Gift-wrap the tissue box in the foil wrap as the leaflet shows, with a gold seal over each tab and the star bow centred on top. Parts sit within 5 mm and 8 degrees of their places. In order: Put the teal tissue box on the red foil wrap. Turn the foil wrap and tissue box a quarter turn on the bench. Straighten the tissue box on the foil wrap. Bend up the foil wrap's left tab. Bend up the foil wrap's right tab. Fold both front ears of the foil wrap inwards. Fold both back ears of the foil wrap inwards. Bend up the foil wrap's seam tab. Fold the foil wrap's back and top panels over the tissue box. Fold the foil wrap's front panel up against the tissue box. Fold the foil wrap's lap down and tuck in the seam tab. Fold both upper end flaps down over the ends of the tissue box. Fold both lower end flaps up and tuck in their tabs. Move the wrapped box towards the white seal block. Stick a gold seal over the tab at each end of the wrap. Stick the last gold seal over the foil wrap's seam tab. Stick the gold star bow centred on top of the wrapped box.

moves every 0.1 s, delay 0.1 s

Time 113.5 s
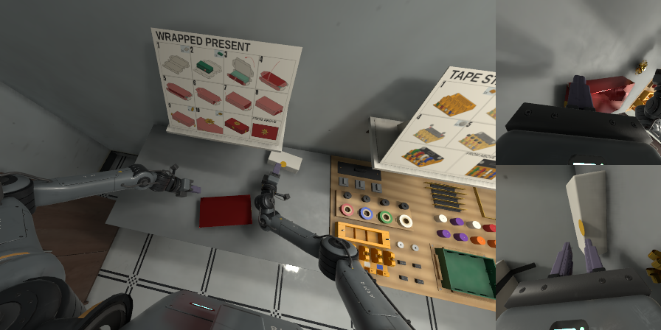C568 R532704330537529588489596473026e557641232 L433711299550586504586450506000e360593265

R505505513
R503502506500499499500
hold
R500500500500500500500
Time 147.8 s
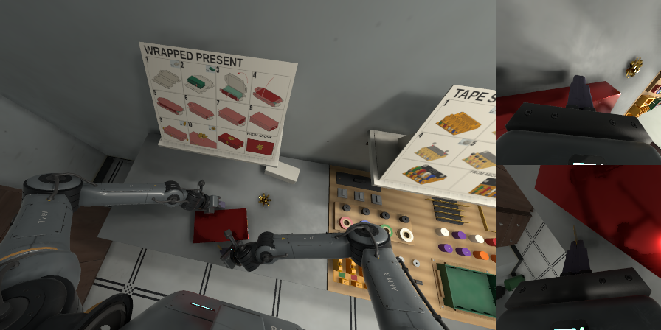C568 R466714231447585500562539568000e575629241 L464718282550587503587450506000e372607271

hold
R500500500
hold
R500501503 L500500498
R501501506 L500500497
R501501507498503500500 L500500497
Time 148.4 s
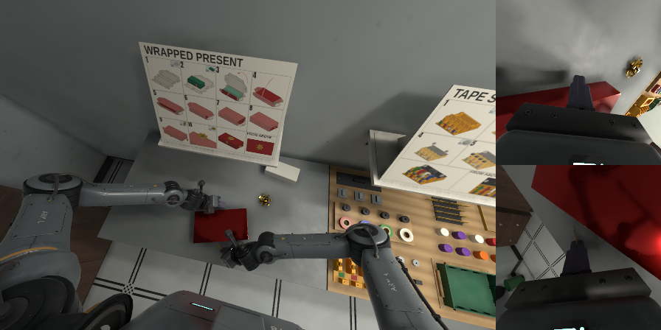C568 R466715231447585500562539568000e575629241 L464718282550587503587450506000e372607271

R502501506496507500500 L500500497
R501501505492513500500 L500500496
R500501505489518500500
R499500505487521500500 L500500498
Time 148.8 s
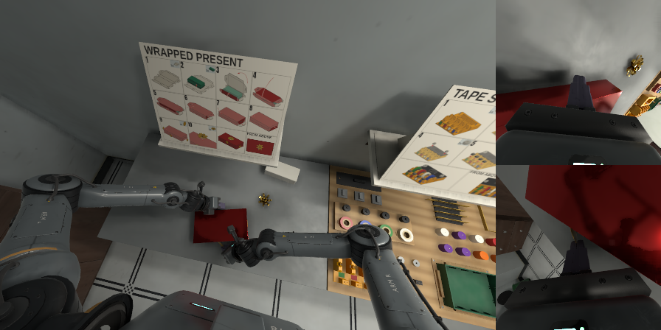C568 R466716234447585500569543558000e576630240 L464718281550587503587450506000e372608270

R498499504486522500500
R497499503486522500500 L500500499
R496499503488520500500 L500500499
R497499503492515500500 L500500498
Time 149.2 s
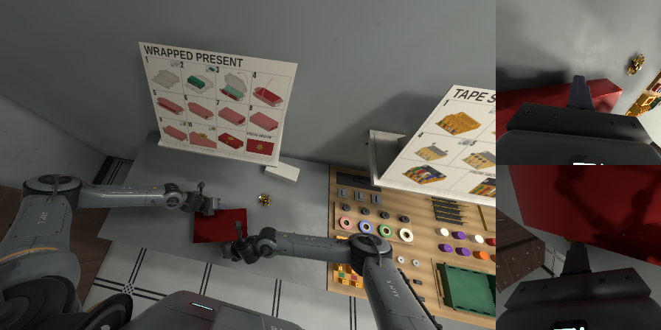C568 R466715236447585500582552523000e576633234 L464718280550587503587450506000e372608270

R498500504496510500500 L500500496
R498500506499507500500 L501500495
R498500507500505500500 L501500494
R499500508501503500500
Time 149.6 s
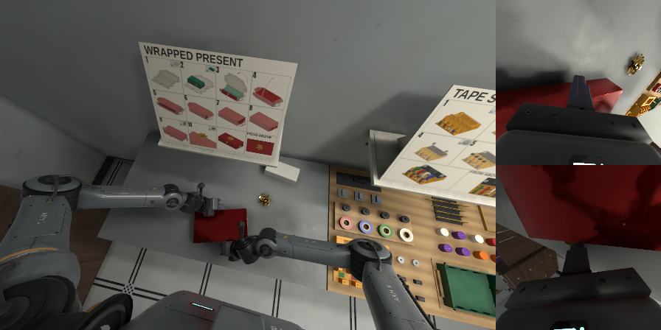C568 R465715236447585501584553504000e577635231 L464718280550587504587450506000e372608270

R499501507502502500513
R499501507 L501501493
hold
hold
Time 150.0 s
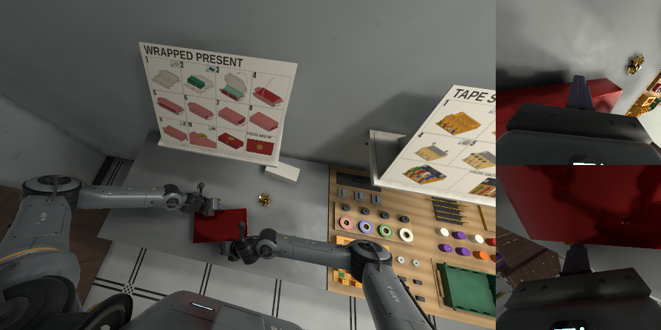C568 R465715237446584502584554502000e577636231 L464718280550587505587450505000e372608270

hold
hold
hold
hold
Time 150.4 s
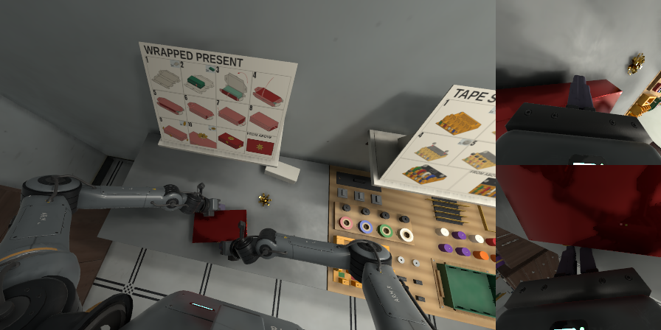C568 R465715237447585503585553502013e576636231 L464718279550587504587450505000e372608270

R499499504501501500500 L501500496
R500501500501506500500 L500500499
R501503497501510501500 L500500502
R502503498501508501500
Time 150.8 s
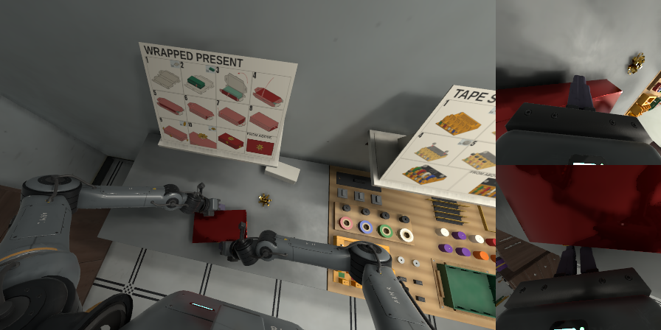C568 R465715237447584506584553497013e577636229 L464718279550587503587450505000e372608270

R501502503
R500501507 L500500499
R499500506 L500500497
R499499505
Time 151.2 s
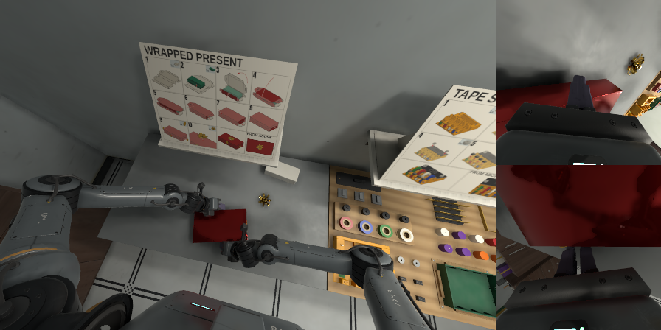C568 R465716237447584509584554493013e578637227 L464718280550587504587450506000e372608270

R500499503 L501500497
R500499496e501498501 L500501504
R500499489 L500501511
R500499490 L499500511
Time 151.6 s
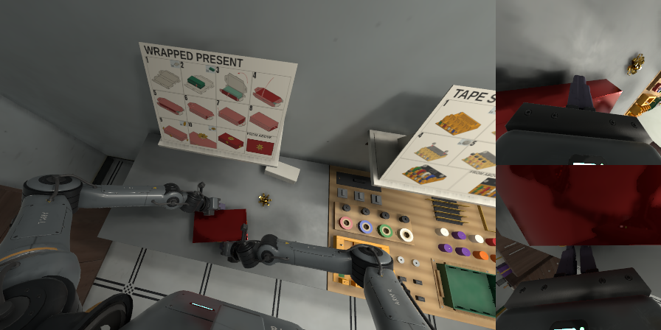C568 R465716236447584509584554493013e578637228 L464718281550587503586450505000e372608270

hold
R500500499
hold
R501499499500500500540 L500498501500501500540
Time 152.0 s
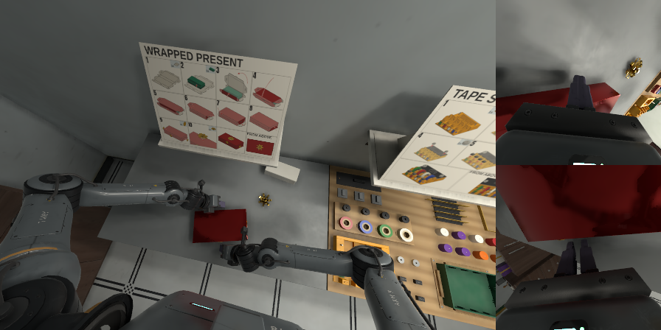C568 R465716234447584509584554493013e578637227 L463718283550587503587450506000e373608271

R505492497500500500540 L500488504501504502540
R510483495500500500540 L502478508503507505540
R518476494500500500540 L514478509505511508540e513490519
R525473494500500500540 L529484505507514511540e531499528
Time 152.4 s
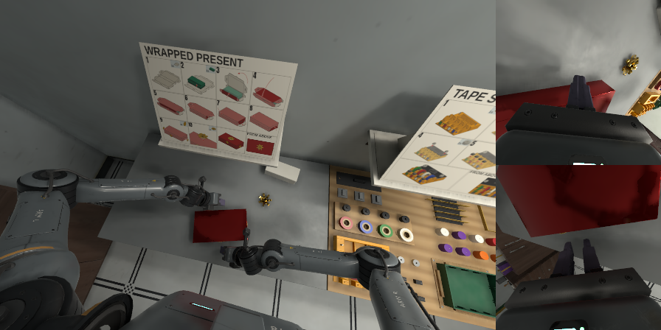C568 R468711233446584509584554493028e581636226 L464712285545589503589455497000e372605272

R534476497500500499540 L544492501508516512540e548507533
R538481501500500500540 L551499498508517513540
R539483503500499500530 L553502497508517513540
R540484504 L553502497508517513529
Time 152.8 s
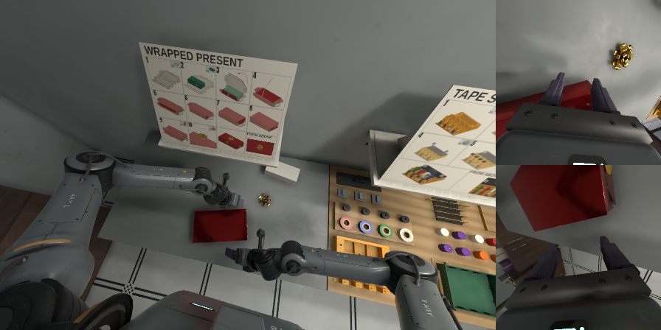C568 R483701232447584509584554493086e595628224 L483709285529596504592473470058e392607286

R540484504 L552501497508517513500
R538485503 L550500497507516512500
R530488502 L540500497506512510500
R520491502 L527500498504509507500
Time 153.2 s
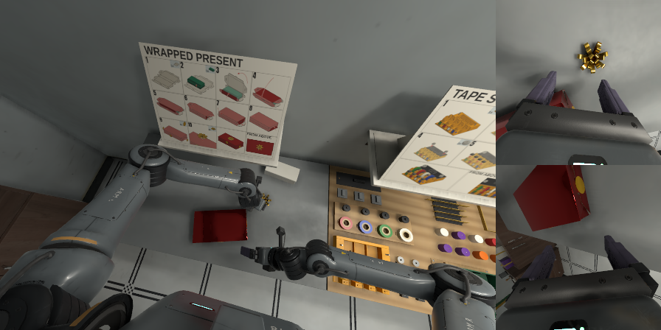C568 R499695233447584509584554494094e610617218 L503710284515598509585492449080e426611292

R508496501 L512500500502505504500
hold
hold
L500501499
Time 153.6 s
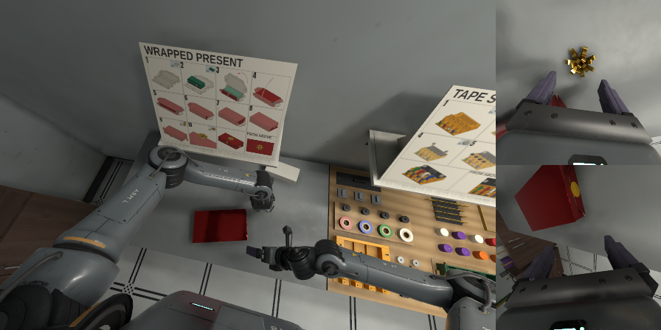C568 R504693234447584509584554494094e614612215 L511710284509599512581500441080e438610291

R501500500 L502502500
L505506505501504499500
L508512510502507498500
L510520512502509498500
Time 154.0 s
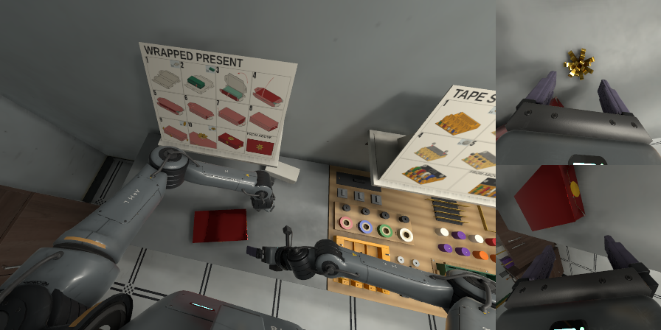C568 R504693234447584509584554494094e614612215 L512712285510599513579500438080e439611291

L511525511502509499500
L507523507501505499500
L502517502
R499500500 L499510500
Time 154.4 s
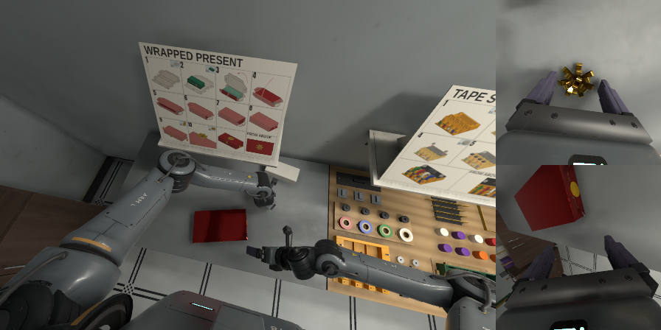C568 R504693234447584509584554494094e614612215 L516721289513598514572500431080e443613289

hold
hold
L500500500500500500478
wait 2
L500500500
hold
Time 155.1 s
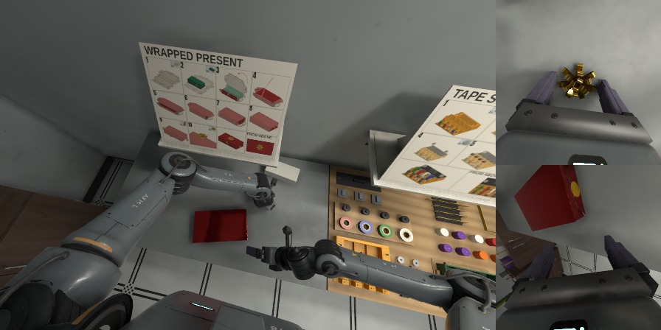C568 R504693234447584509584554494094e614612215 L516723289513598514572500431080e443614288

hold
hold
hold
hold
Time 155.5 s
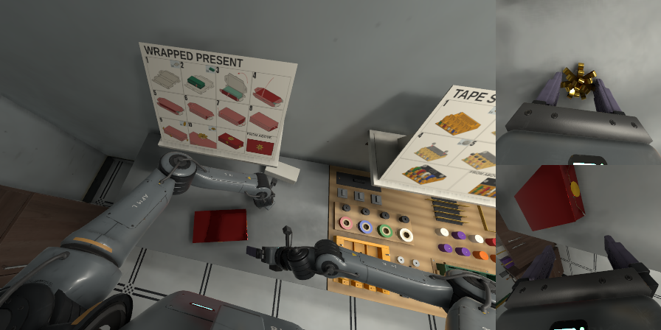C568 R504693234447584509584554494094e614612215 L516723289513598514572500431060e443614288

hold
hold
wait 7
L500496500
L499491499
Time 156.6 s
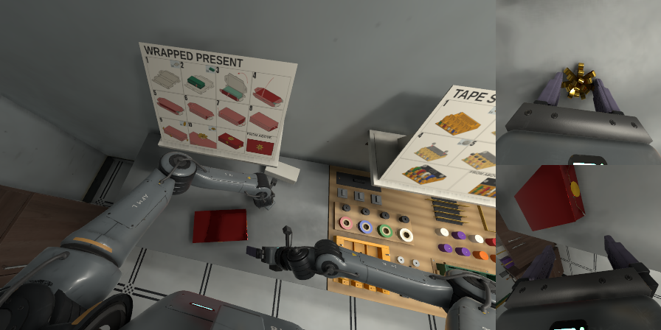C568 R504693234447584509584554494094e614612215 L516723289513598514572500431058e443614288

L493486495
L486481490
L477475485
L470471481e471486512
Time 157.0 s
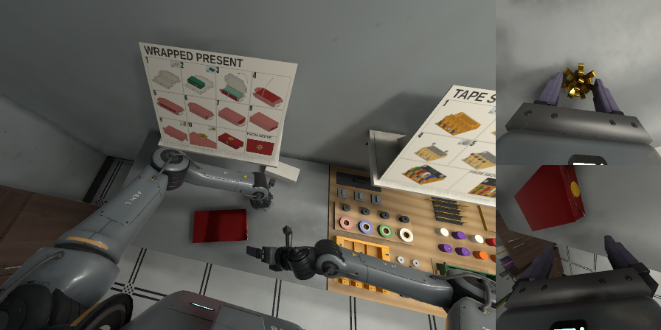C568 R504693234447584509584554494094e614612215 L511715286513598514572500431058e439612290

L464474479500498500500
L460480478500497500500
L457485477500497500500
L455489477500497501500
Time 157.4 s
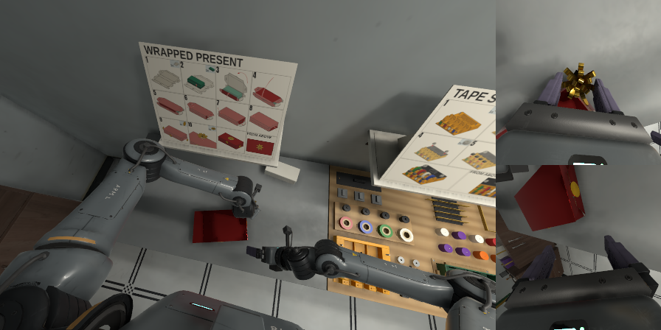C568 R504692234447584509584554494094e614612215 L495704277513598515574500433058e424607294

L455493477500497501500
L456498477499498500500
L455503476499498500500
L457506476
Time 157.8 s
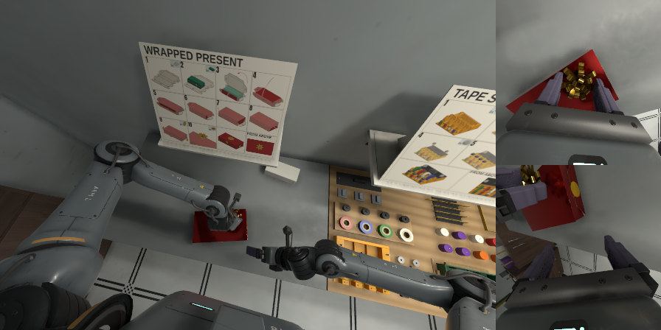C568 R504692234447584509584554494094e614612215 L475702267513598515577500436058e407606292

L466506481500499500500e470496489
L477504487e479496492
L489502494
hold
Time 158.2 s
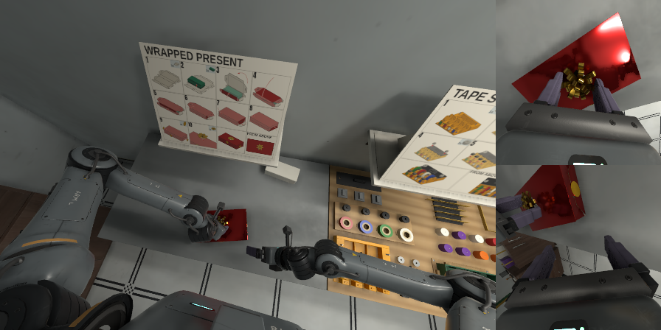C568 R504692234447584509584554494094e614612215 L462704259512598515578500437058e393605287

hold
hold
hold
hold
L500506500
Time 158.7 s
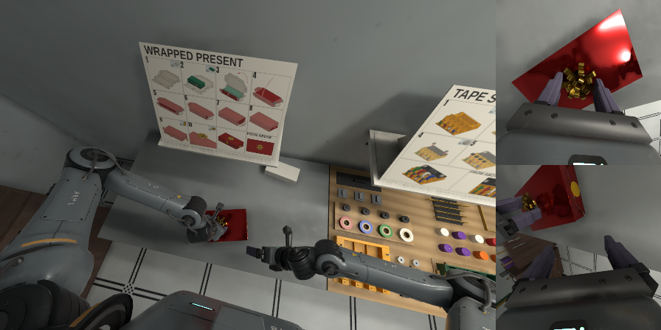C568 R504692234447584509584554494094e614612215 L462704259512598515578500437058e392605287

L499512500
L499511500
L500508500500500500518
hold
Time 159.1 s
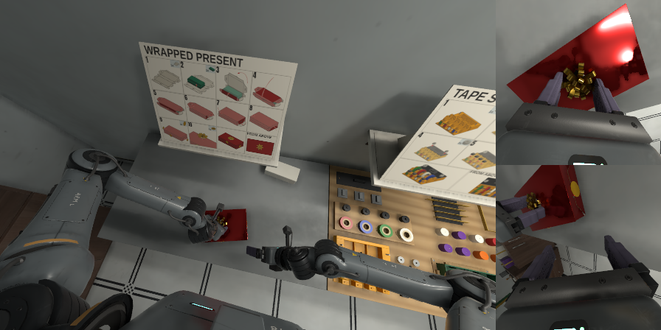C568 R504692234447584509584554494094e614612215 L461708259512598515578500437058e392606286

hold
hold
hold
hold
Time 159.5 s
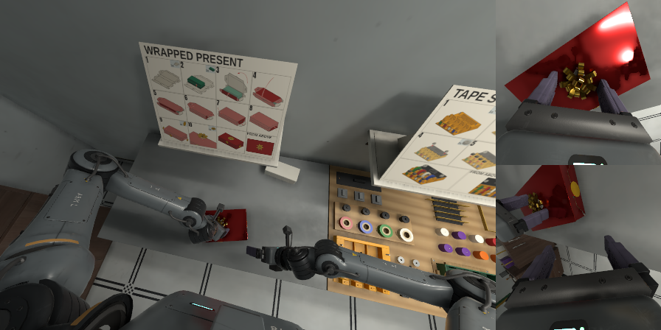C568 R504692234447584509584554494094e614612215 L462709259512598515578500437076e392606286

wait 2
L500493500
L501485500499500501500
L502483498494500504500
L502484497490500508500
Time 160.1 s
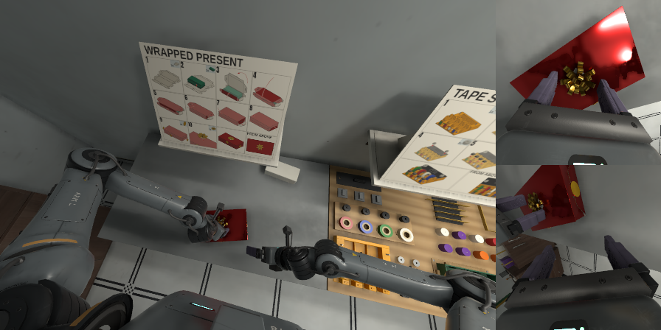C568 R504692234447584509584554494094e614612215 L462705259511599513578500437076e392605287

L501489499492500507500
hold
hold
L500501500500500501460
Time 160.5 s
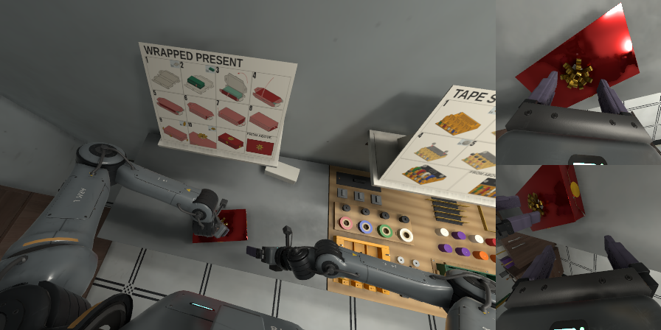C568 R504692234447584509584554494094e614612215 L462701258504600504578500437076e398604290

L501500500500500500460
L501500500500500500460
L499500500500500500460
L500500500500500500460
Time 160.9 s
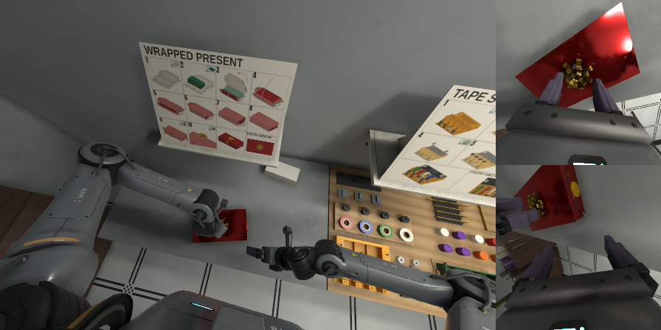C568 R504692234447584509584554494094e614612215 L462701258503600504578500437049e399604290

L500500500500500500460
L500500500500500500464
hold
hold
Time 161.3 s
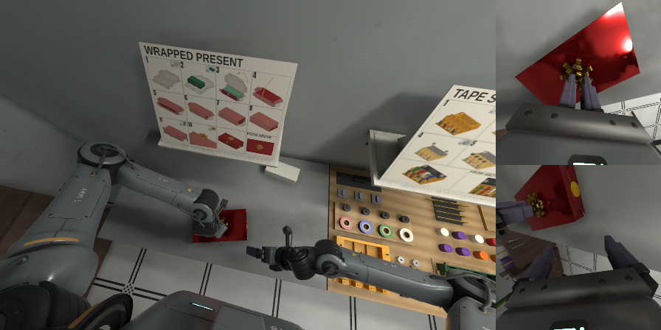C568 R504692234447584509584554494094e614612215 L462701258503600504578500437008e399604290

hold
L500501500
L500503500
L500506500
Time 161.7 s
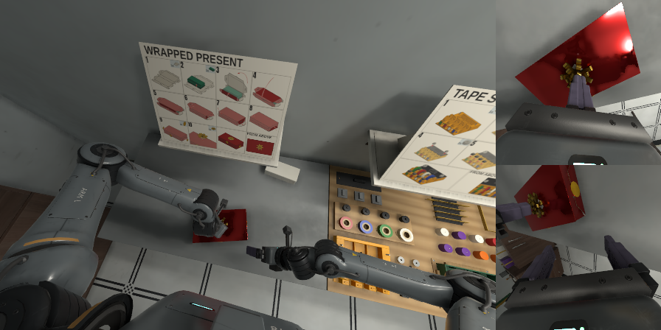C568 R504692234447584509584554494094e614612215 L462702258503600504578500437000e399604290

L500506500
L500505499
L500504500
L500504500
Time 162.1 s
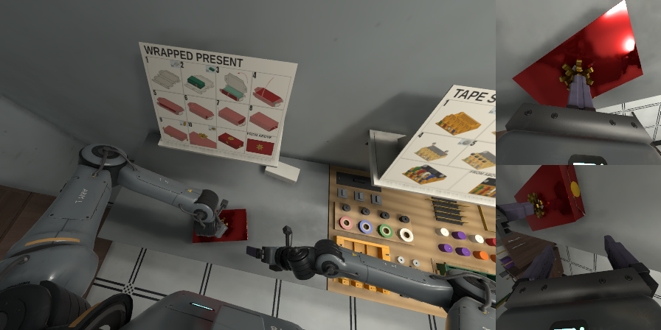C568 R504692234447584509584554494094e614612215 L462704258503600504578500437000e399605290

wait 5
L500502500500500500540
L500495500500500500540
L499485500500500500540
L492476502500500500540
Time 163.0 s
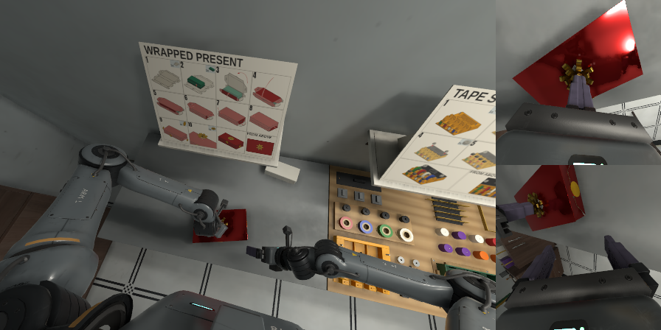C568 R504692234447584509584554494094e614612215 L462703258503600504578500437000e399605290

L483473505500500500540
L473476508500500500540
L468480509500500500540
L466482509500500500540
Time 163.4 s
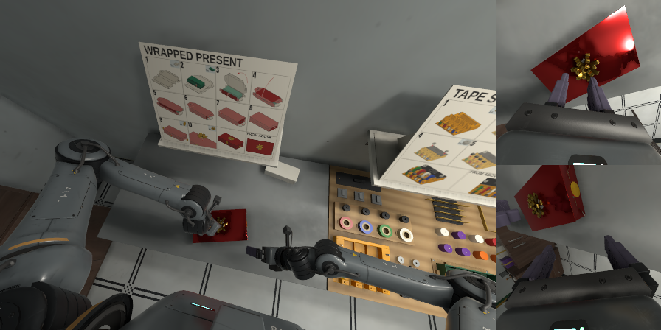C568 R504692234447584509584554494094e614612215 L455692260504600504578500437045e390598289

L468483509500500500535
L474486508
L482490505
L492495503
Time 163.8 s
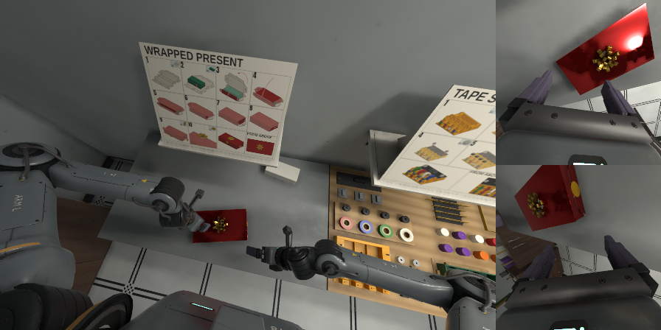C568 R504692234447584509584554494094e614612215 L441685264504600504578500437094e372588281

L498499500
hold
hold
hold
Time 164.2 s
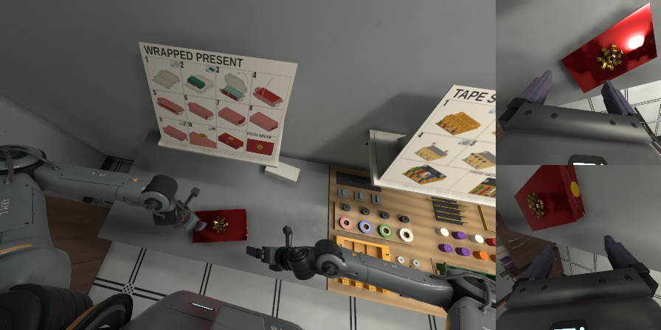C568 R504692234447584509584554494094e614612215 L439683264504600504578500437094e370587279

hold
hold
hold
hold
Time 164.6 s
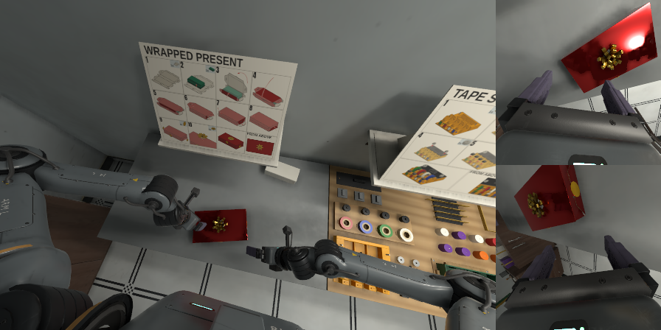C568 R504692234447584509584554494094e614612215 L439683264504600504578500437094e370587279

hold
hold
hold
hold
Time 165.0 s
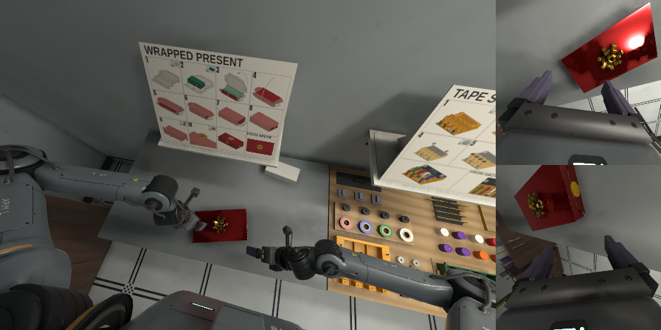C568 R504692234447584509584554494094e614612215 L439683264503600504578500437094e370587279

done
